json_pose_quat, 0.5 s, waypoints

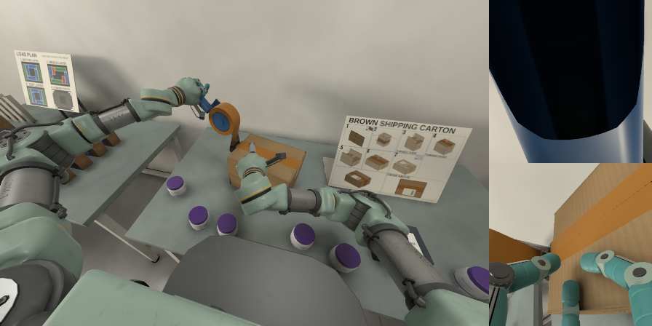R 516 103 200, 90 24 -36, -35 -10 -93, 24, tips 0 -20 147, 17 10 146, -17 10 146. L 710 325 350, 96 -25 -10, 0 36 -93, 27, tips 0 0 136, -34 21 68, 21 12 88. Base. Head 14 45. Camera 101 23 591, 68 17 -71, 25 -97 0
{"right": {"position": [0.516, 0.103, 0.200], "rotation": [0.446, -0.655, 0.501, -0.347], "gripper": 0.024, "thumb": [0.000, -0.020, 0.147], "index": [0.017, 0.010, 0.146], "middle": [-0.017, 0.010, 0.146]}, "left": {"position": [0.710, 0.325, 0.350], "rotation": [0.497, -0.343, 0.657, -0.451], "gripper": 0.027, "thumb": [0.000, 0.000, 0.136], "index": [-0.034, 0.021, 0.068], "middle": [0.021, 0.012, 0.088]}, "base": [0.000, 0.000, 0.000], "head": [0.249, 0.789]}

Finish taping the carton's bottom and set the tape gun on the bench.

{"right": {"position": [0.517, 0.103, 0.183], "rotation": [0.444, -0.655, 0.507, -0.342], "gripper": 0.037, "index": [0.013, 0.037, 0.145], "middle": [-0.011, 0.019, 0.146]}, "left": {"position": [0.713, 0.332, 0.321], "rotation": [0.466, -0.382, 0.640, -0.477], "gripper": 0.012, "index": [0.019, -0.010, 0.013], "middle": [-0.019, -0.015, 0.027]}}
